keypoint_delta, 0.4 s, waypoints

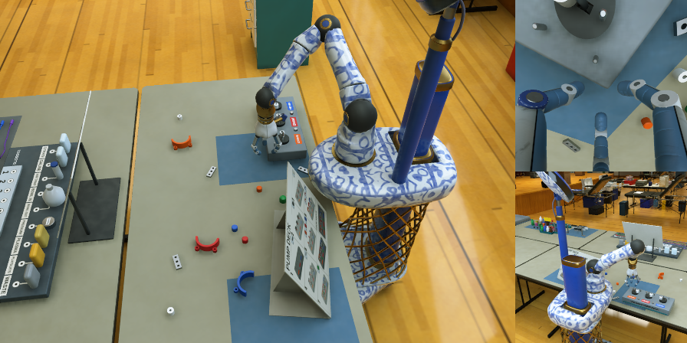R 14 1289 1344, 0 100 0, 11 0 -99, 49, tips 0 -32 147, 28 16 147, -28 16 146. Base. Camera 2166, -1 73 69, 100 1 0

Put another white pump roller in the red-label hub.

R501500501498500494496500503t500500501i500500500m500500501 B480531499
